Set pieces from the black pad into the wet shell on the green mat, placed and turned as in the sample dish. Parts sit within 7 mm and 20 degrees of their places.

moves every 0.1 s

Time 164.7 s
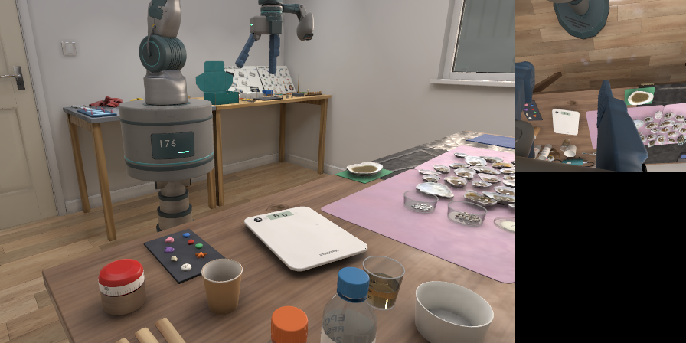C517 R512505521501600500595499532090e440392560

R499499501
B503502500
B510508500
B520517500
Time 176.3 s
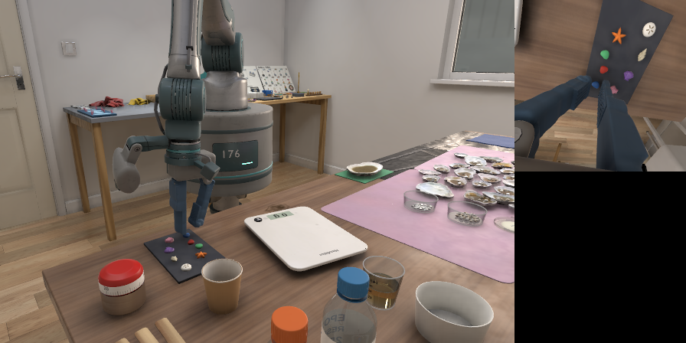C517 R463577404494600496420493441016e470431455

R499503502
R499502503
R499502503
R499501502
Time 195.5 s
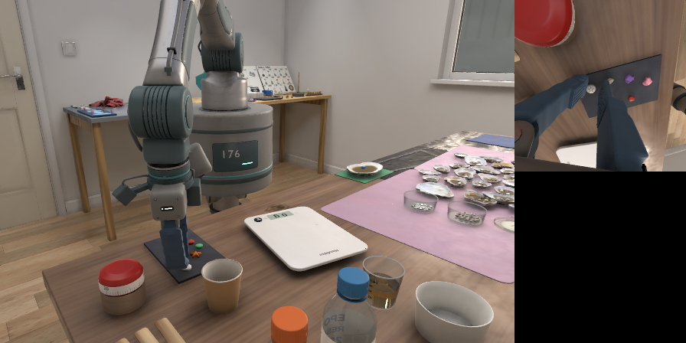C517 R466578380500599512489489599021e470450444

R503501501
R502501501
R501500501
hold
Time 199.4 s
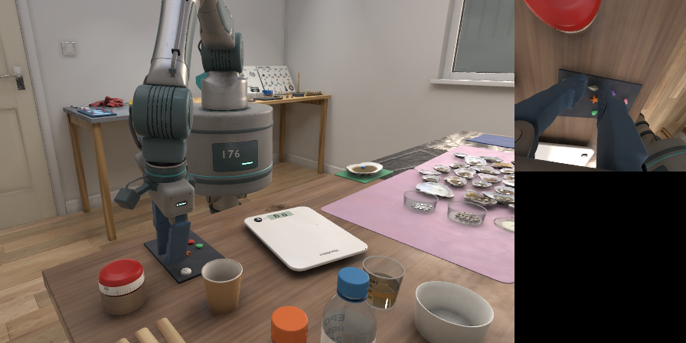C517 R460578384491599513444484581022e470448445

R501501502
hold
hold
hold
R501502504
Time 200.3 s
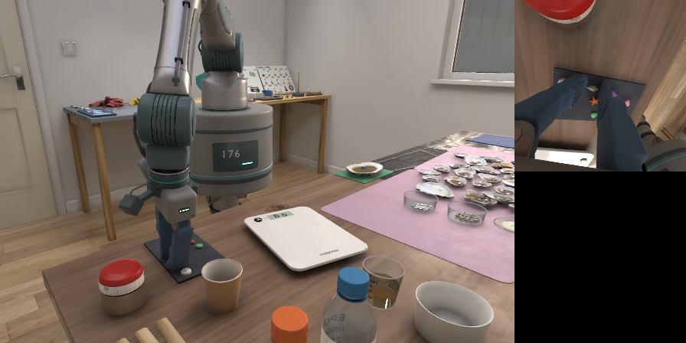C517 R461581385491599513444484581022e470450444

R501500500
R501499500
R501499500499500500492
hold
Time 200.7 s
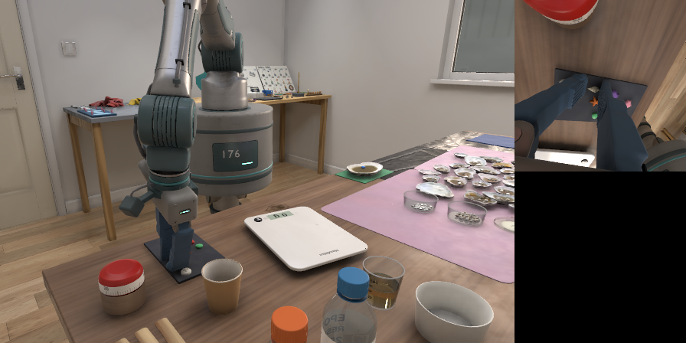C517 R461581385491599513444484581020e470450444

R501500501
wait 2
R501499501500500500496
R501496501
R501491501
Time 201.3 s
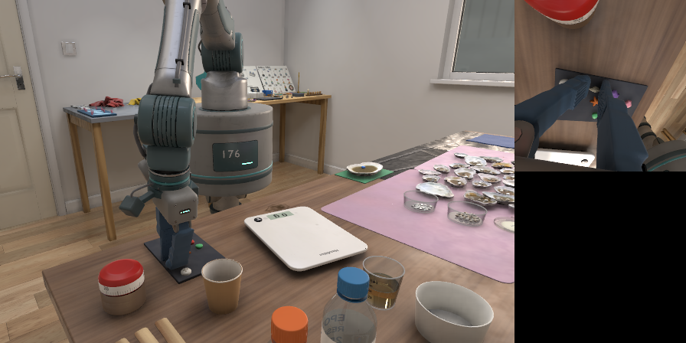C517 R461581385491599513444484581018e470450444

R500485501
R500480501
R500483502
hold
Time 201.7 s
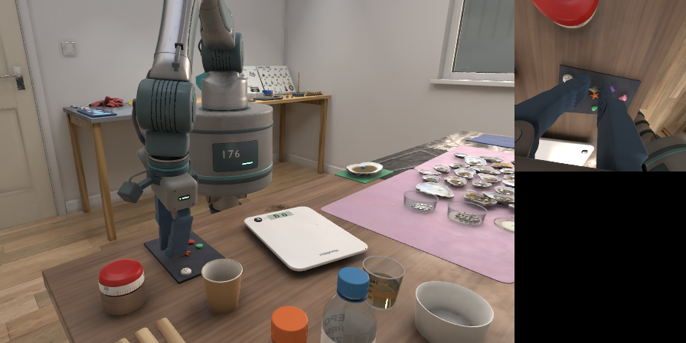C517 R461575385491599512444485581018e470446446

hold
hold
hold
R505495506
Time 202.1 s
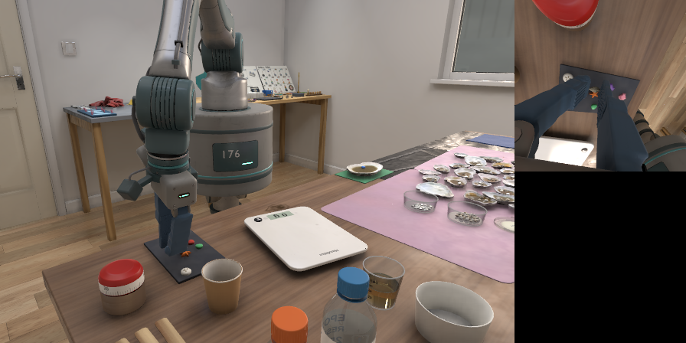C517 R461575385491599513444484581018e470446446

R511491511
R520487519500499500500
R526486526500498500500
R535486535501496500500
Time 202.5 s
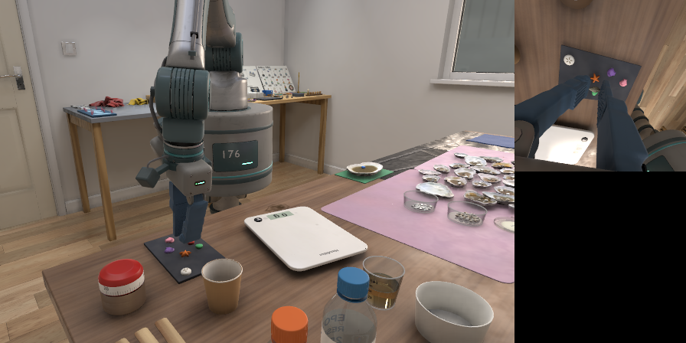C517 R468571391490599512443485581018e474439450

R542487542501494500500
R547489546501491500500
R548492548501488500500
R549494549501486500500
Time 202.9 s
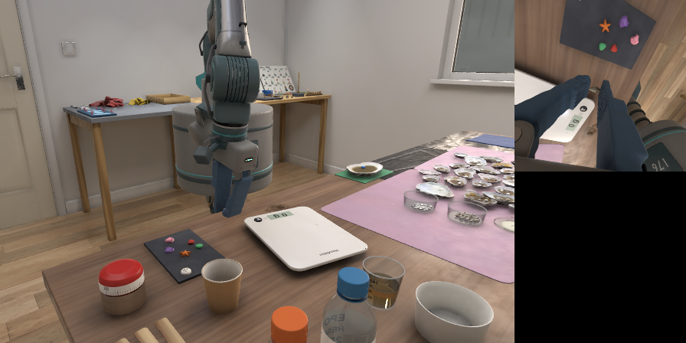C517 R483567406489599511436484575018e485428458

R549496549501484500500
R549497549501482500500
R549498549502481500500
R549498549501481500500
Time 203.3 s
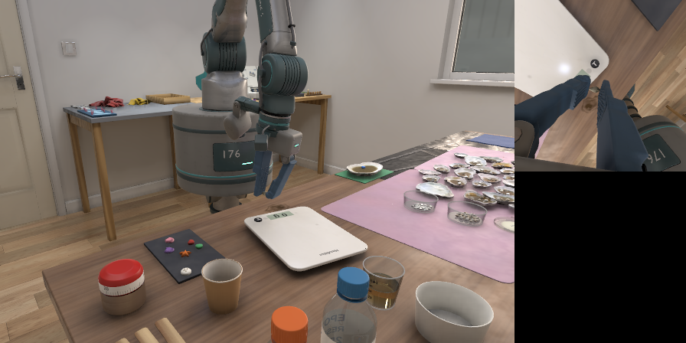C517 R506566428485598509418483555018e499421467

R549499549501481500500
R549499549501481500500
R549499548502481500500
R549499548501482500500
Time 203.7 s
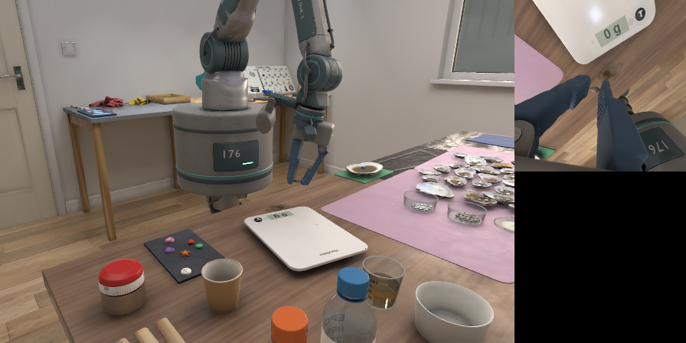C517 R525566447482598505407481532018e514417478

R549499548501482500500
R548499549501481500500
R549499548501481500500
R549500548501481500500
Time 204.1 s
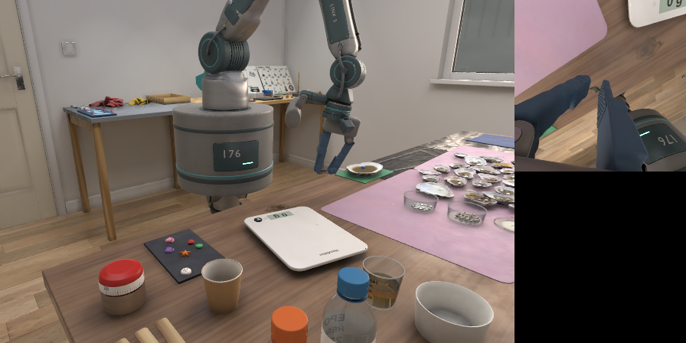C517 R545566466480598500402480507018e528417492

R549500548501481500500
R548500548501482499500
R549501548501483499500
R549502548501484500500
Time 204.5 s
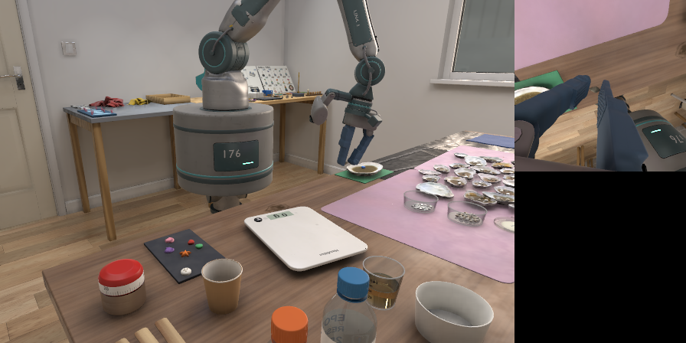C517 R565567485480598495404479482018e540418506

R549503548501486500500
R548505547501490500500
R545507544501493499500
R539509538501495499500
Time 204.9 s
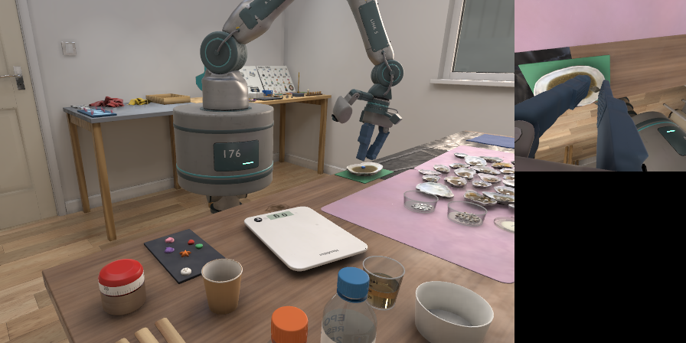C517 R584569504480598492408478467018e550424520

R532509531501497499500
R523508522
R514506515
R506504508
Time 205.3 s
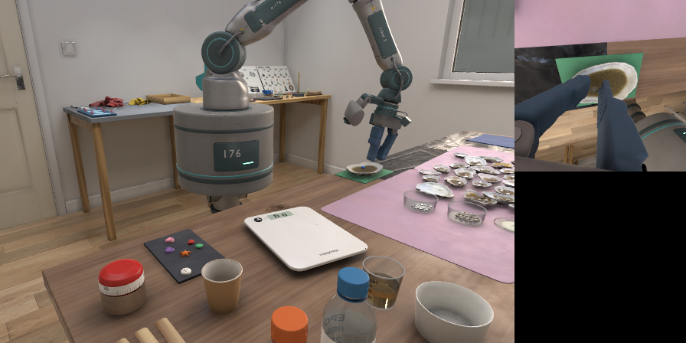C517 R594572514480598492409479465018e556430526

R501503504
hold
R498500501
hold
hold
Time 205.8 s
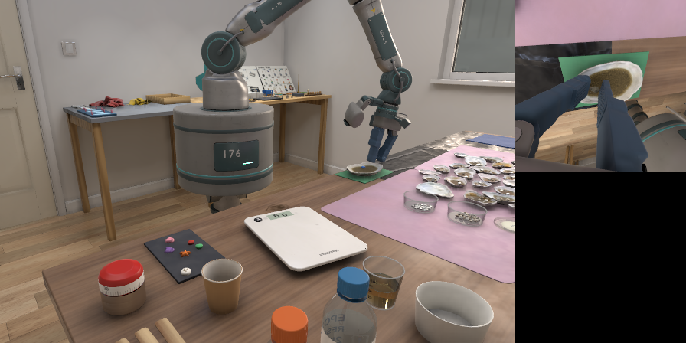C517 R595574515481598493409479465018e556430526

R499499500
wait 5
R497499500
hold
hold
hold
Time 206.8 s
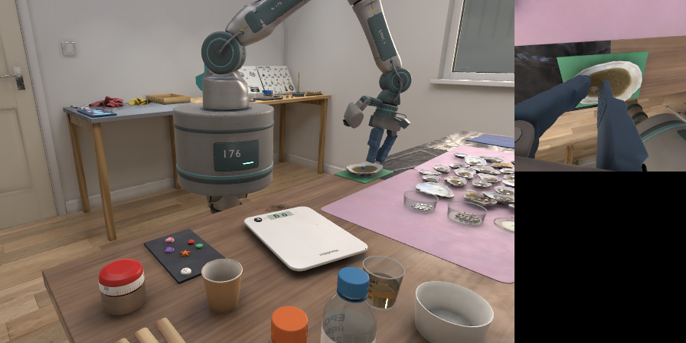C517 R594574514481598493409479465018e556430526

R497501501500498500500
R494504502
R493506503
R494507503
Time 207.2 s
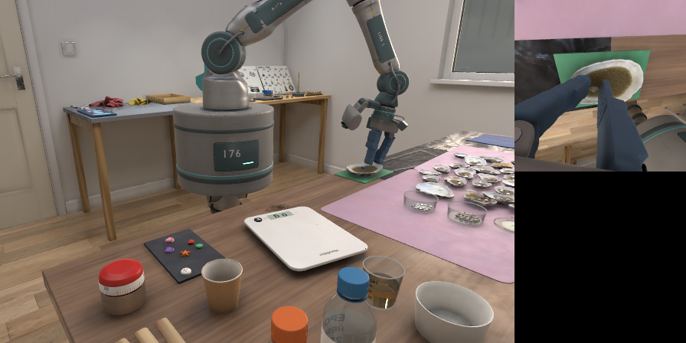C517 R593576515481598492409479463018e557431526

R496505502
R498503502500499500510
R499501501500499500503
hold
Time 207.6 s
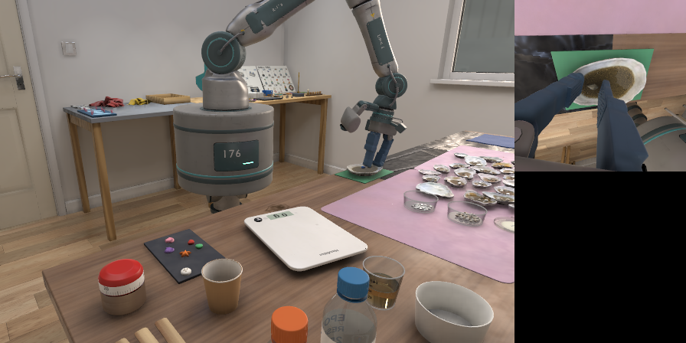C517 R592577515480598492410479462028e557432527

hold
hold
hold
hold
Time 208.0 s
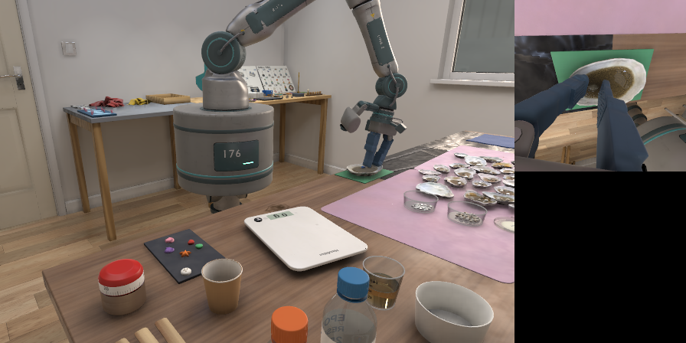C517 R592578515480598492410479462021e558432526

hold
hold
hold
R499496500500500499504
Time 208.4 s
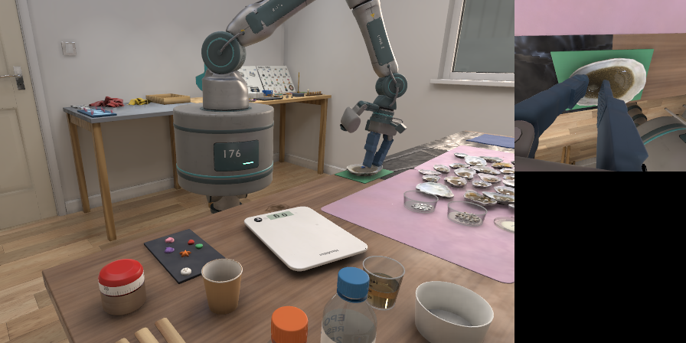C517 R592577515480598492410479462021e558432527

R498493500
R493490496
R488489491500501500495
R479486484500503500500
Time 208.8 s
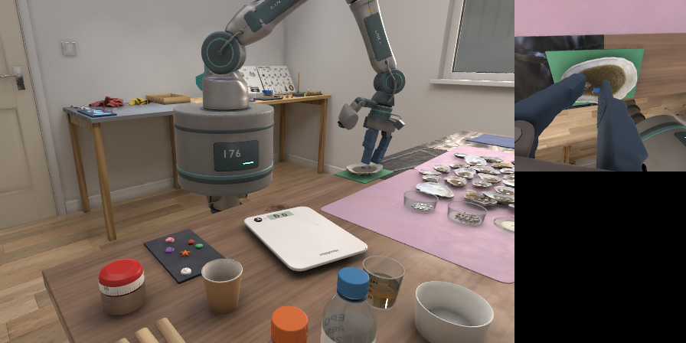C517 R589574513481598493409480463024e555429525

R471485477499506500500
R461484469499511499500
R454485462499517499500
R448487458499525498500
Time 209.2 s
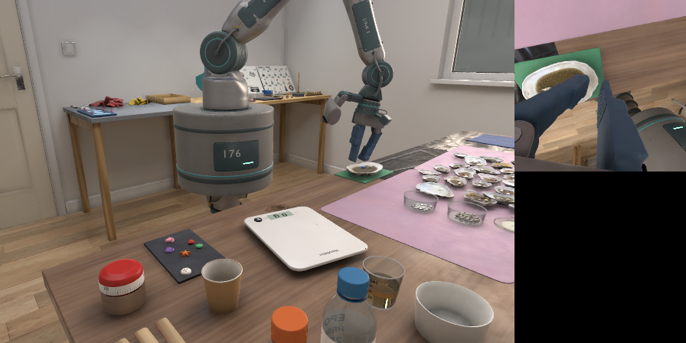C517 R573568500482598495404481480020e546421517

R446490456498532498500
R445494456497539498500
R446496456497544498500
R446498456497547498500
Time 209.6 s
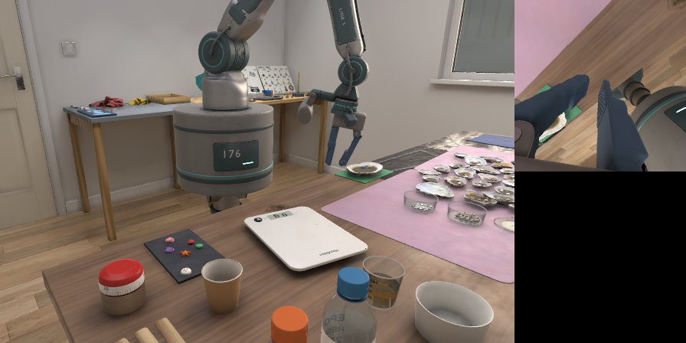C517 R552567482485599502407485534020e534415502

R446498455497547498500
R445499455497548498500
R446499455497548499500
R445499456498548499500
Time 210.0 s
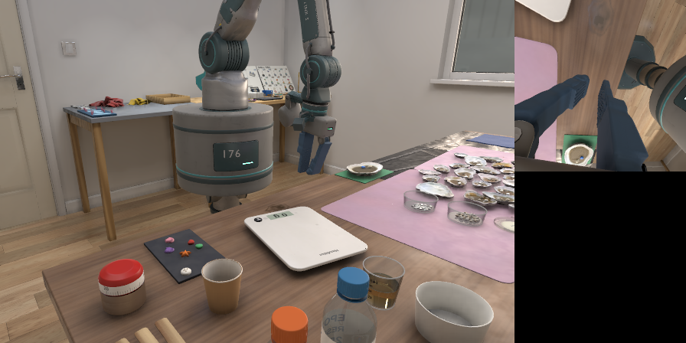C517 R530567464491599508448489584020e518413486

R446499455498548499500
R446499454498548499500
R447500454498548500500
R446500455499548500500
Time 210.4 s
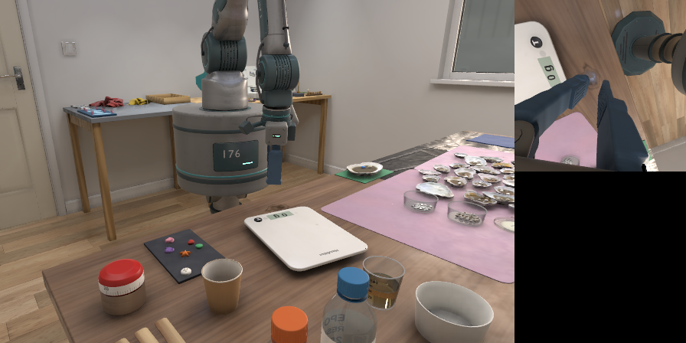C517 R508567446500600510511491599020e499414474

R446500454499548500500
R446500454499547500500
R447502454499546500500
R447504455499542500500
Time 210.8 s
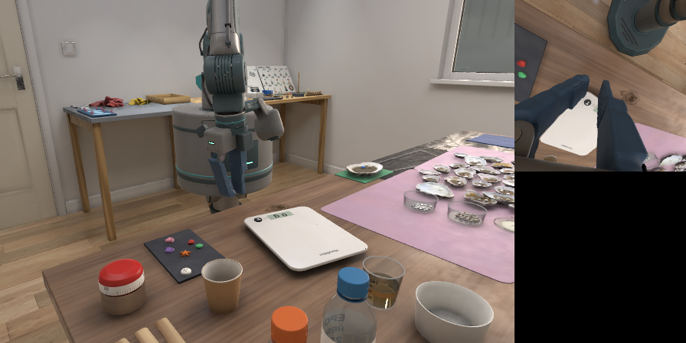C517 R487567427507599508568490572020e481418466

R447507455499537500500
R449510455499530500500
R452513458500523500500
R459515464500514500500
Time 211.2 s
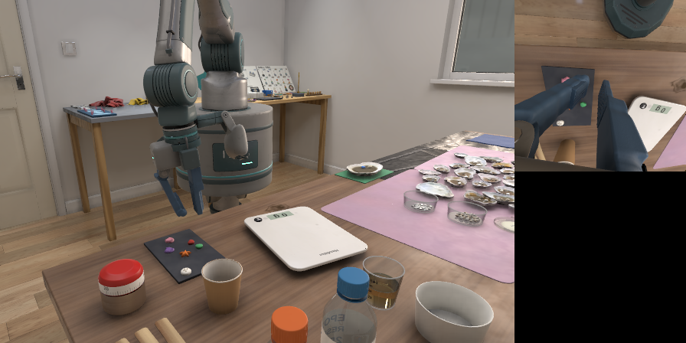C517 R468571412510599505589489543020e467426459

R467516472499508500500
R478513480
R486510487499501501500
R494507493
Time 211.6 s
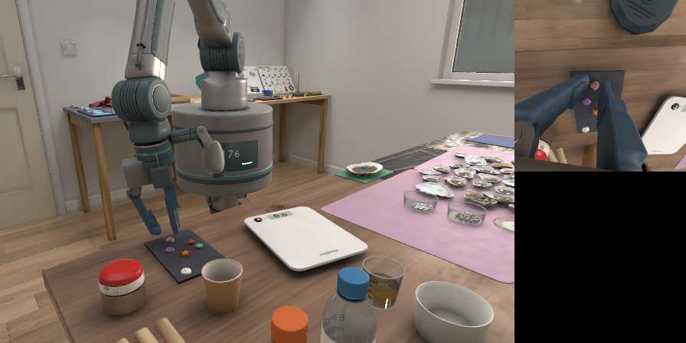C517 R458577403511599504592488537020e460434454

R499505497
R502502499
R502500500
hold
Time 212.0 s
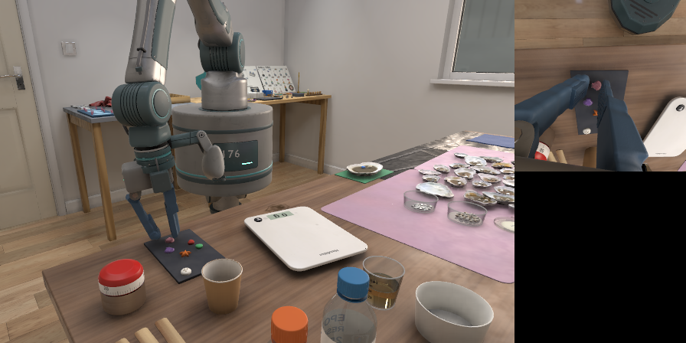C517 R458578402510599504592489537020e460436453

hold
hold
hold
hold
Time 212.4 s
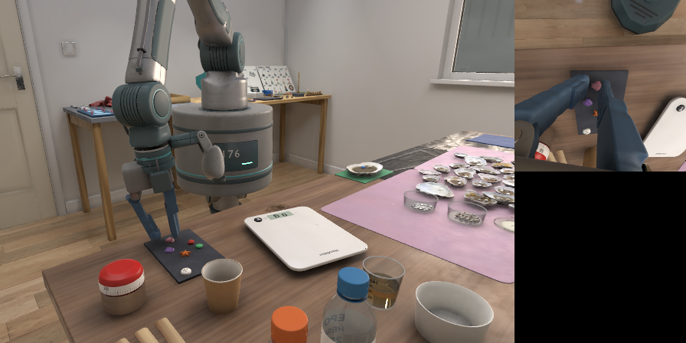C517 R458578402510599504592489537020e460436453

R502498501
hold
hold
hold
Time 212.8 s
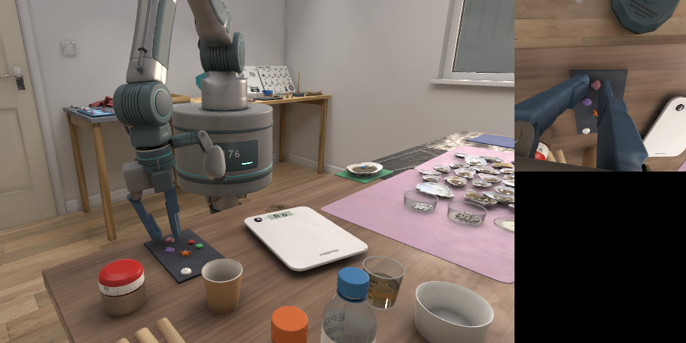C517 R458578402510599504592489537020e460436453

R503503502500501500500
R505506503500501501500
R505507503
R502504501
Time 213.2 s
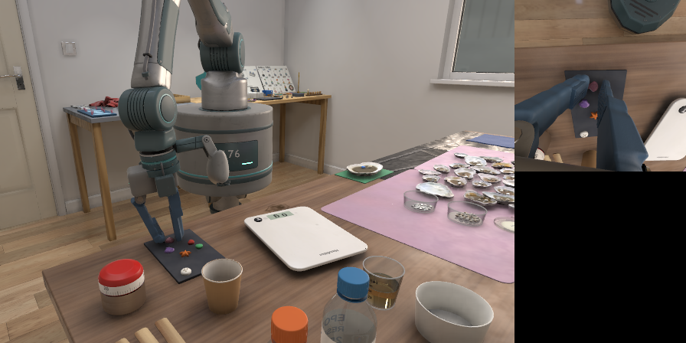C517 R459581402509599504593490536020e461437452

R499502500500499500500
R497500499500497500500
R495499499500495500500
R494499499499494500500
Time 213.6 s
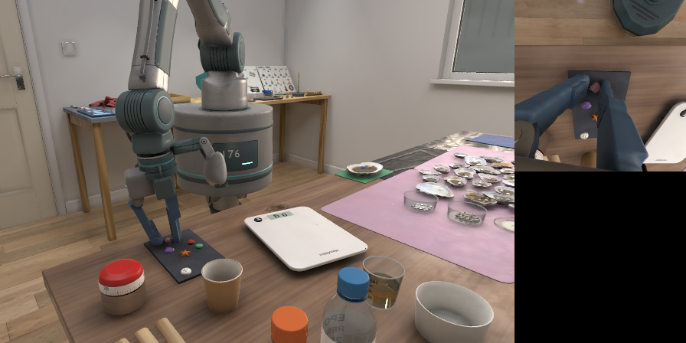C517 R458581402509599504591490540020e460438451

R494499498499494500500
R494498498500494500500
R494498497500494500500
R494499498500494500500
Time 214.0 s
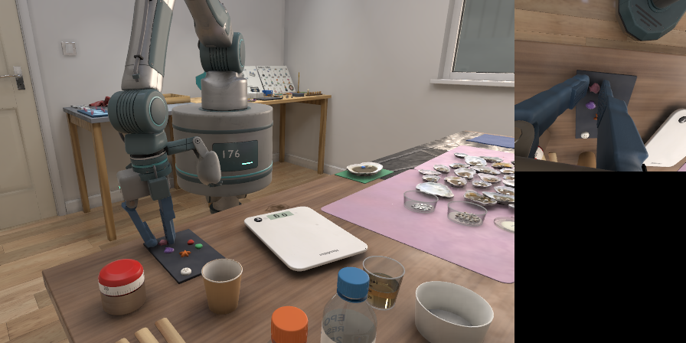C517 R455581400509599505587490548020e459439451

R495499498500495500500
R495498498500495500500
R494498498500494500500
R494499498500494500500
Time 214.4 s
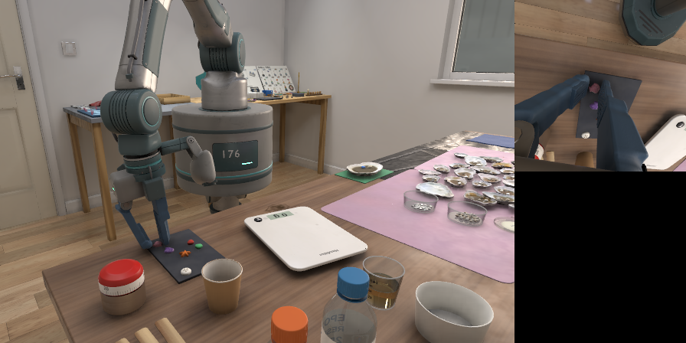C517 R453581399509599506583489555020e458440451

R494499498500495500500
R494499498500496500500
R495499498
R497499499
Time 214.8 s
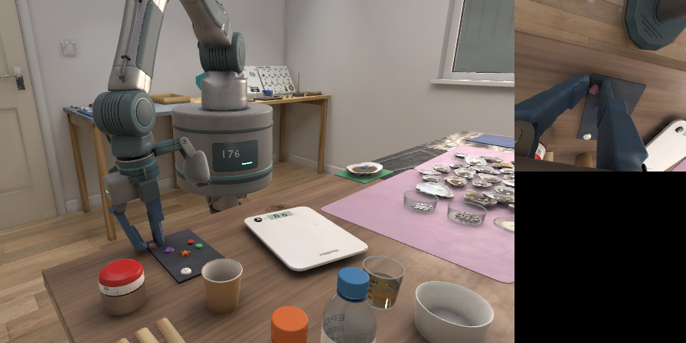C517 R451581398509599506580489558020e456441450

R499498501502500498500
R501498502504500494500
R502499502507500490500
R502499502510500486500
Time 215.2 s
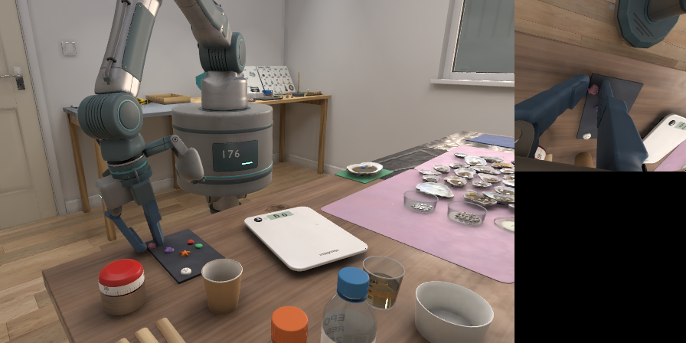C517 R451581398518597513579478557020e454444449

R501499501512500484500
R500499500511500484500
R500499501509500487500
R501499501506500491500
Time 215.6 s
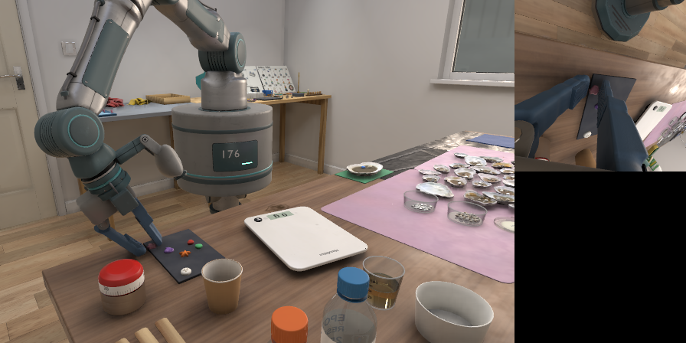C517 R450581398535590526572456553019e447455446

R501501502504500495497
hold
R502503502501501500494
hold
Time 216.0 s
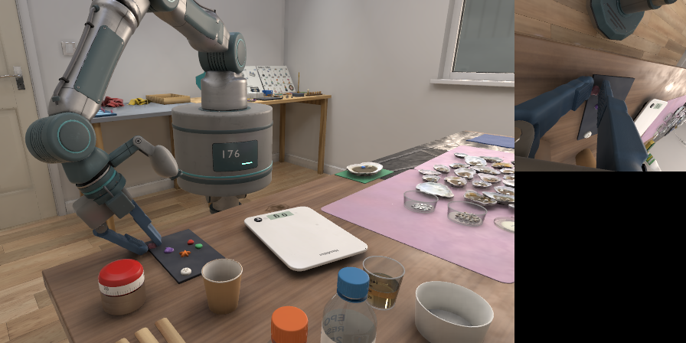C517 R450581398539587529571451552013e445459445

R502502502500500500500
R502501502
R503498503
R505493505
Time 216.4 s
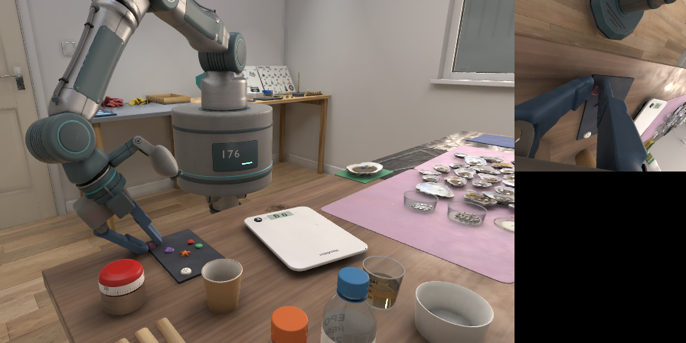C517 R451581398540587529570451551013e445459445

R507486505
R505481504
R503483503
R501490503
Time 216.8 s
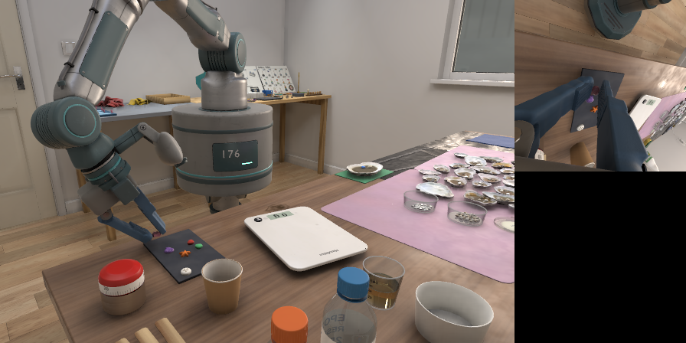C517 R452575400539587529571452552013e447453447

R501496502
hold
hold
R506497505
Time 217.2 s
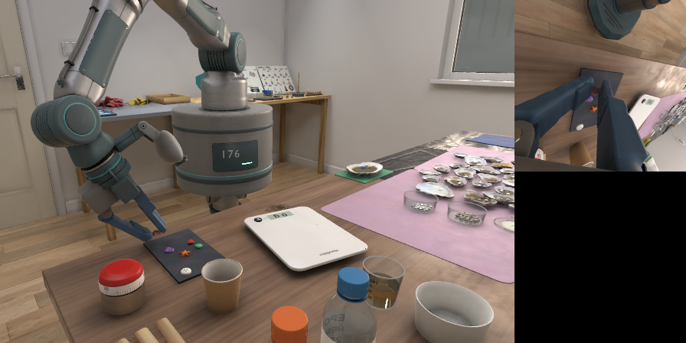C517 R453575400539587529571451551013e447453447

R513495511499499500500
R523493518498497500500
R530492524497494500500
R540490531495487500500
